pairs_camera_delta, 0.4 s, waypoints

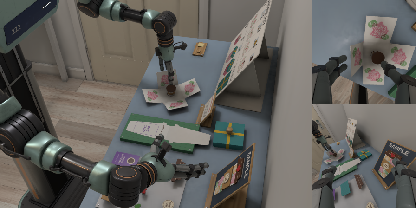R 67 134 1012, 58 -21 79, 75 52 -42, 126, tips 0 -75 146, 12 74 147, -12 74 147. L 47 -121 1508, 7 73 68, 23 65 -73, 79, tips 0 49 146, 12 -48 146, -12 -48 147. Base. Camera 1795, -6 -72 -69

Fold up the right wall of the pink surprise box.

R: position x=+0 y=-1 z=+0 rotation rx=+0.0 ry=+0.1 rz=+0.0 | L: position x=+9 y=+16 z=-40 rotation rx=+5.3 ry=-0.9 rz=+0.5 grip=+34 thumb thumb_x=+0 thumb_y=+16 thumb_z=+0 index index_x=+0 index_y=-18 index_z=+0 middle middle_x=+0 middle_y=-18 middle_z=+0 | base forward=+0 left=+0 turn_left=+0.0
